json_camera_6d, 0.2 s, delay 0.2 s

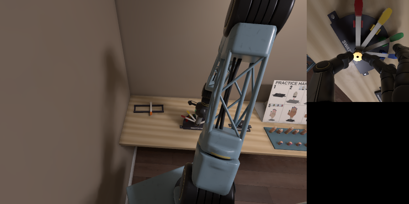R 308 130 983, 0 68 74, 53 -62 57, 18, tips 0 -23 175, 30 95 176, 0 19 177, -30 97 176. Camera 869, 0 -68 -74
{"arm": {"position": [0.308, 0.130, 0.983], "rotation": [-0.846, -0.394, 0.360, 0.534, -0.623, 0.572], "gripper": 0.018, "thumb": [0.000, -0.023, 0.175], "index": [0.030, 0.095, 0.176], "middle": [0.000, 0.019, 0.177], "ring": [-0.030, 0.097, 0.176]}}

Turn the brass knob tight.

{"arm": {"position": [0.309, 0.129, 0.983], "rotation": [-0.658, -0.552, 0.513, 0.753, -0.481, 0.449], "gripper": 0.003, "thumb": [0.000, 0.001, 0.165], "index": [0.030, 0.094, 0.176], "middle": [0.000, -0.014, 0.161], "ring": [-0.030, 0.097, 0.176]}}
